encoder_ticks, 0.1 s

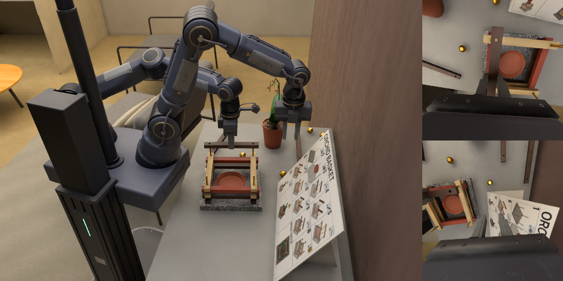R joints 71 5 6 97 -10 60 -76, 201 -582 252, 0 0 -100, 26 -96 0, 27. L joints -56 90 55 49 -62 84 27, 202 -372 167, 0 0 -100, -95 -32 0, 19. Torso joints 573. Base. Camera -750 -750 937, 73 35 -59, 39 -92 -6
2851,2108,2114,3155,1930,2727,1180,27,1411,3074,2677,2609,1337,3003,2360,19,573,0,0,2048

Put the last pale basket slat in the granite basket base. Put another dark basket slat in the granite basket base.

2851,2108,2114,3155,1930,2727,1180,27,1422,3075,2672,2611,1336,2999,2350,0,573,0,0,2048
